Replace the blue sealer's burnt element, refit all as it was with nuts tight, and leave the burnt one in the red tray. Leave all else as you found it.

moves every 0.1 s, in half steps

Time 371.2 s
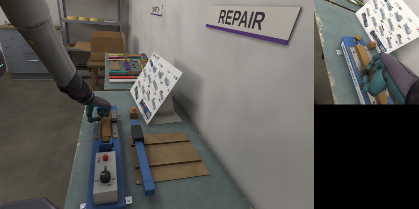C527 R452611415500600500560500580010t518529607i518563608m506545562r490543556l478542551e436487340

R496500501
hold
R494500499
R496500497
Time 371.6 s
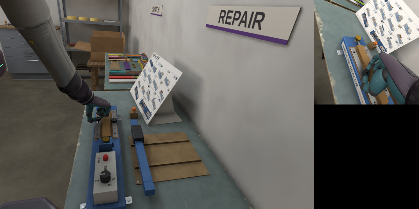C527 R452611415500600500560500580010t517529607i518563608m506545562r490543556l478542550e437487340

R499500496
R501500496
R502500498
R502500500
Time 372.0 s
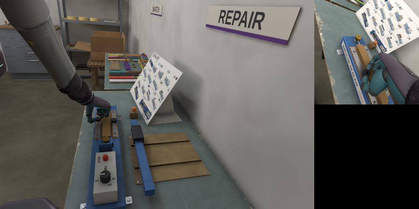C527 R452611415500600500560500580010t517529607i518563608m506545562r490543556l478542550e437487340

R500502502
R498502502
hold
hold
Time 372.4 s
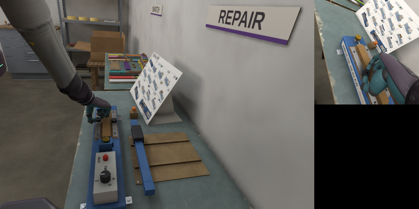C527 R452611415500600500560500580010t517529607i518563608m506545562r490543556l478542550e437488340

hold
R496504499
R496508499498500500500
hold
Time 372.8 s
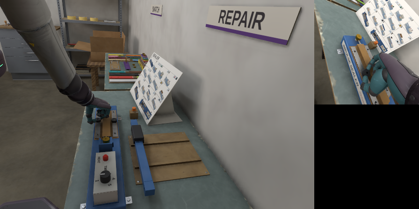C527 R452612415500600500560500580010t517529607i518563608m506545562r490543556l478542550e437488340

R498504500
hold
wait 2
R498500500500508500500
R496500501502542500500e508514511
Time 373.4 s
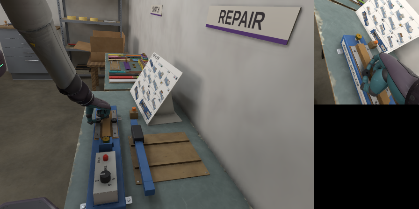C527 R452613415500600500561500579010t517529607i518563608m506545562r490543556l478542550e437488341

R496500499500582500500
R494500499500614500500e531542548
R494500499498628500500t501505497
R494500499498632500500e538570565
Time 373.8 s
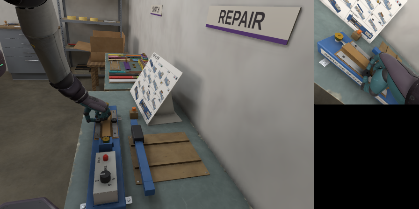C527 R452613415500600501596500528010t517529607i518563608m506545562r490543556l478542550e441493347

R494500499498632500500
R494500499498632500500
R494500501498632500500e524582563
R494500501498632500500
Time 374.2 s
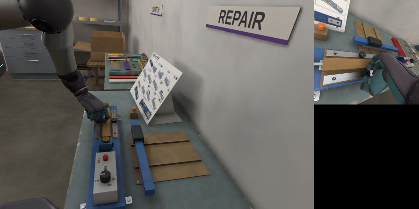C527 R451613415500600500589500455010t517529607i518563608m506545562r490543556l478542550e446505358

R493502503500632500500
R493500503500632500500e508574538
R493500503500624500500
R495500503500590500500e502534523
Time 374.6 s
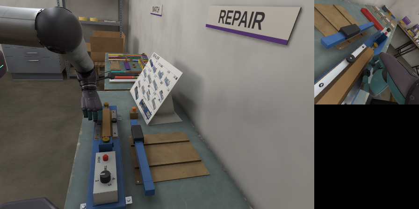C527 R450613415501600500536500407010t518529607i518563608m506545562r490543556l478542550e448517364

hold
R498500502500518500500
hold
hold
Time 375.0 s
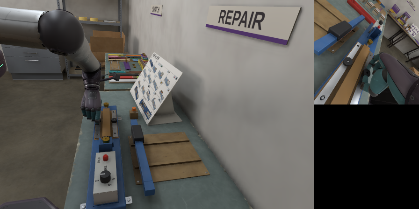C527 R450613415501600500523500403010t518529606i518563608m506545562r490543556l478542550e448519365

hold
Rt501502499i501496498
Rt500499500i500499500
Rt500498500i500502500
Rt499495501i499504500
Rt499495500i499504500
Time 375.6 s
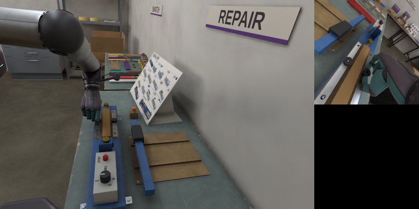C527 R450613415501600500523500403015t518526607i517567608m506545562r490543556l478542550e448519366

Rt500497500
Ri500502500m500499503r500498502l500499502
Rt500501500m500499506r500499504l500499503
R501498504r500498507l501498506
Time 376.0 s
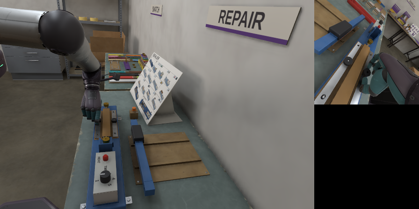C527 R450613415501600500523500403017t517524607i517569608m506544567r490542559l478541553e448519366

R507496517m500500506l501498505
R501496520m500500506r500500504l500500502
R484496512r500500502l500500502
R467498503i500497499r500500502
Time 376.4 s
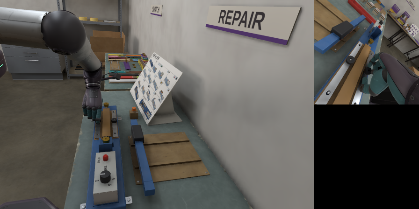C527 R450613417501600500522500403019t517525607i517573609m506544573r490541564l478539557e448519368

R457498503e501486518
R465498488i501494498l501500502
R487498457i501494498r500499501
R509500447
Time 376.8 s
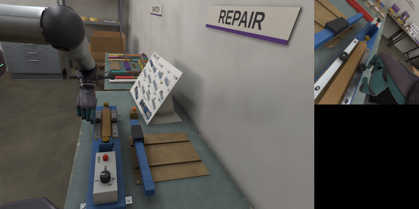C527 R446613415501600500523500403016t517525607i517567607m506544573r490540565l479539559e448517368

R522500463i500501500m500500501
R529498495
R537498510
R543498509
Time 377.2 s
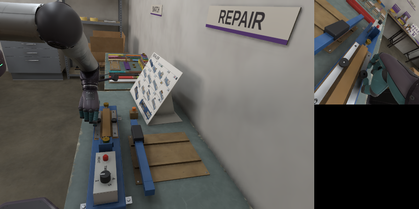C527 R450612413500600500523500403017t513524607i517569607m506544574r490540566l479539559e448515365

R549498500
R535500508t505501498
R512498536t503502498
R488498551
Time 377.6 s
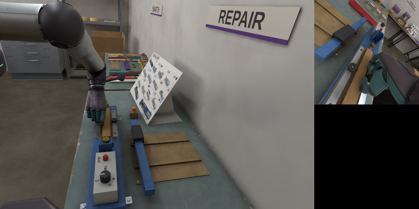C527 R455613416500600500523500403017t518525606i517569607m506544574r490540566l479539559e448515367

R474498534t499500500
R467500503500500500500
R460500485
R450500486
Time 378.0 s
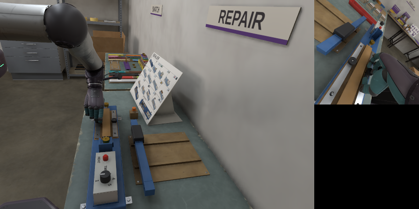C527 R451612418501600500523499403018t517525606i518572608m506544574r490540566l479539559e448515370

R444500497
R461500488i499496499
R486500459i500495499
R511500447i500498500
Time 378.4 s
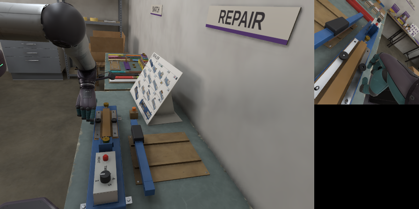C527 R445613415500600500523500403017t517524606i517568607m506544574r490540566l479539559e448515369

R522498463e498494465
R532498493i500501500
R537498510
R545498509
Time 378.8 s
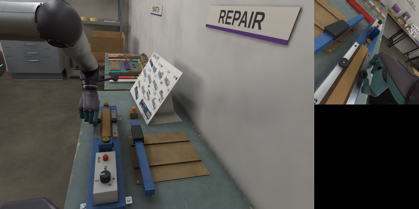C527 R450612413500600500523500403018t513524607i517569607m506544574r490540566l479539559e448514365

R549498500t505501500
R535500508
R512498536t503503499
R488498551
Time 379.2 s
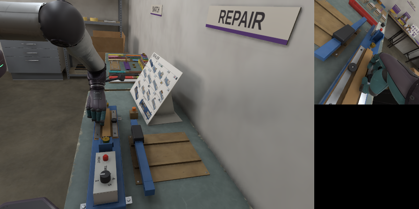C527 R455613416500600500523500403016t518525606i517569607m506544574r490540566l479539559e448514367

R474498534t499500500
R465500503
R460500485e500508488
R450500486
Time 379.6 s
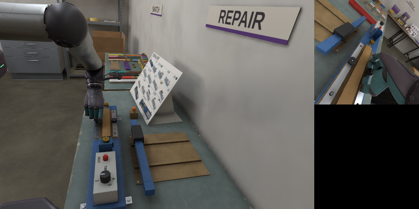C527 R451613418501600500523499403018t517525606i518572608m506544574r490540566l479539559e448515371

R446500497
R463498488i499495499
R486500459i500495499
R509500447
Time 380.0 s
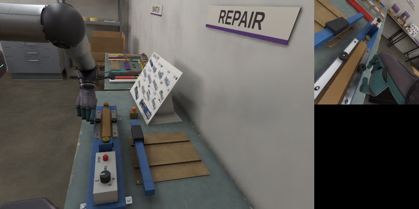C527 R445613414500600500523500403016t517525606i517568607m506544574r490540566l479539559e448515369

R522498463i500501500
R532498493i500501500
R537498510
R543500511
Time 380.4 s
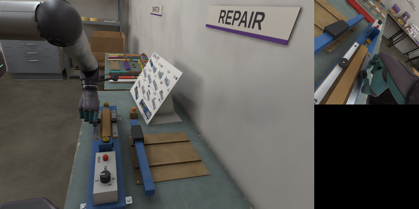C527 R449612412500600500523500403017t513525606i517569607m506544574r490540566l479539559e448514366

R549500500t505500500
R535500508t505501499
R513500534t504502498e502514535
R488498551t501502499e505518541
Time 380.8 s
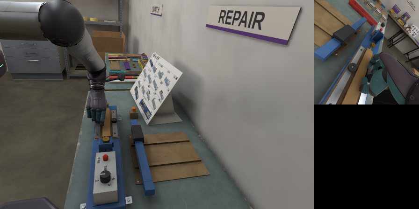C527 R455612416500600500523500403017t519525606i517569607m506544574r490540566l479539559e448514367

R474498534t499500500
R467500503
R460498485
R450500486
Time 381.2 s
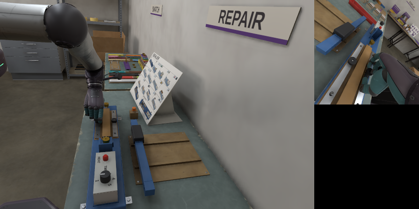C527 R451612418500600500523500403018t517525606i518572608m506544574r490540566l479539559e448515370

R446500497
R463500488i499496499
R486500459i500495499
R509498447i500498500
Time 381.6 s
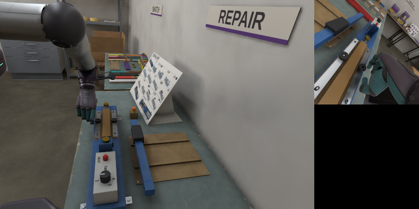C527 R446613414500600500523500403017t517524606i517568607m506544574r490540566l479539559e448515369

R522498465e498496465
R532498493i500501500e499502494
R537500510e501502506
R545498509e499498506
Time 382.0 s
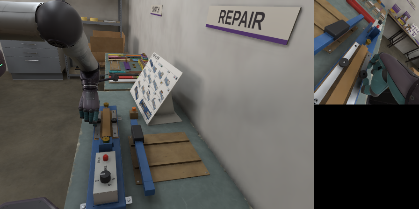C527 R449613412500600500523500403017t513524607i517569608m506544574r490540566l479539559e448514365

R547498499
R533500507t504502499
R510498536
R488498551
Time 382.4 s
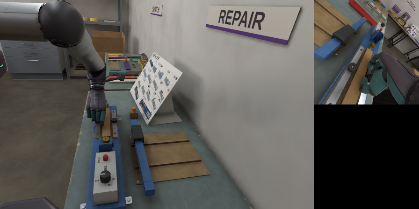C527 R455613416500600500523500403017t518525606i517569607m506544574r490540566l479539559e448514367

R474500534t499500500
R467498503
R462498486
R463500480
